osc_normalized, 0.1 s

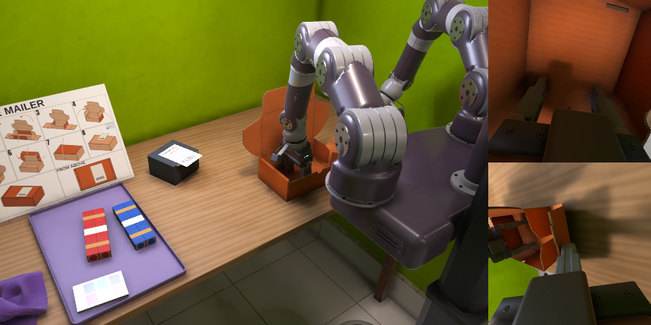R 453 -250 93, 11 60 -80, 2 -80 -60, 0. L 449 -8 17, 1 -21 -98, -100 -3 0, 70. Base. Camera -356 729 790, 69 -46 -56, -54 -84 2

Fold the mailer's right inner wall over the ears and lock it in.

[0.000, 0.000, 0.000, 0.000, 0.000, 0.000, 1.00, -0.001, -0.002, -0.001, 0.000, 0.000, 0.000, -0.49, 0.000, 0.000, 0.000]
